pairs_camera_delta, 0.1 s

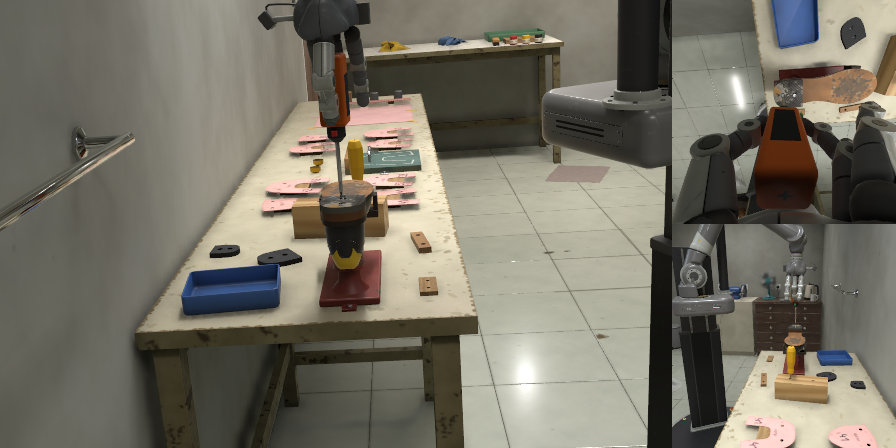R -3 -180 1312, 8 95 30, 17 -31 93, 35, tips 0 -30 175, 30 105 172, 0 28 178, -30 95 176. Base. Camera 518, -8 -96 -28

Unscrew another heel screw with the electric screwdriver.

position x=+1 y=+13 z=+3 rotation rx=-0.2 ry=-0.1 rz=+0.3 grip=-15 thumb thumb_x=+0 thumb_y=+24 thumb_z=-9 index index_x=+0 index_y=+3 index_z=-2 middle middle_x=+0 middle_y=-37 middle_z=-16 ring ring_x=+0 ring_y=+0 ring_z=+0 | base forward=+0 left=+0 turn_left=+0.0
